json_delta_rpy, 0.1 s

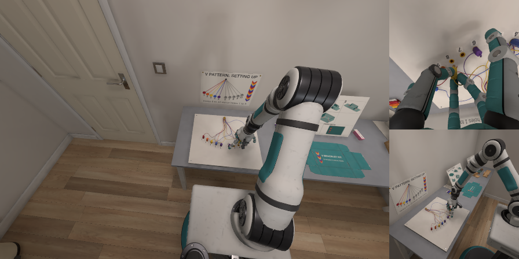R 540 -67 886, 14 2 -99, 93 35 13, 9, tips 0 -12 146, 89 -29 145, 8 10 146, -8 11 146, -89 -29 145. Base. Camera 15 194 1703, 58 6 -81, 10 -100 0

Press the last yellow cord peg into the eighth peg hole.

{"arm": {"position": {"x": 0.7, "y": -1.7, "z": -0.7}, "rotation": {"roll": -0.3, "pitch": -0.7, "yaw": 0.4}, "grip": 0.00, "thumb": {"thumb_x": 0.0, "thumb_y": -0.9, "thumb_z": 1.3}, "middle": {"middle_x": 0.9, "middle_y": 0.9, "middle_z": 0.8}, "ring": {"ring_x": -1.0, "ring_y": 1.0, "ring_z": 1.0}, "little": {"little_x": 1.4, "little_y": 0.2, "little_z": 1.0}}}
